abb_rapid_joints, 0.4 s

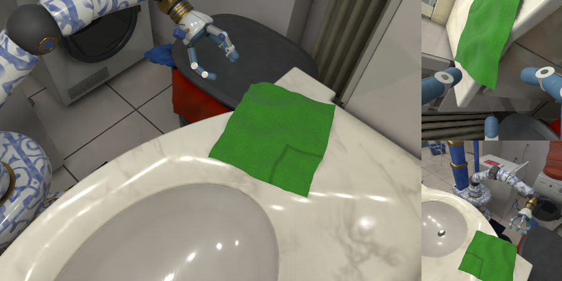R joints 9 48 18 59 -77 82 -77, 682 -221 906, 12 -88 -46, -6 46 -89, 75, tips 0 -46 147, 39 22 146, -39 22 146. Torso joints 314. Camera 187 -677 1552, 40 39 -83, 74 -67 3
MoveAbsJ [8.7,48.1,17.6,58.8,-76.8,82.4,-76.5], vmax, fine, tool0;
g_MoveTo 74.9;
Set_thumb [0.0,-45.8,146.7];
Set_index [39.3,22.5,146.5];
Set_middle [-39.3,22.4,146.5];
Set_torso [313.5];

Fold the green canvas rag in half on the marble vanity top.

MoveAbsJ [10.3,45.4,15.7,70.4,-82.7,73.4,-70.3], vmax, fine, tool0;
g_MoveTo 64.7;
Set_thumb [0.0,-38.0,146.7];
Set_index [33.3,18.8,146.5];
Set_middle [-33.3,18.8,146.5];
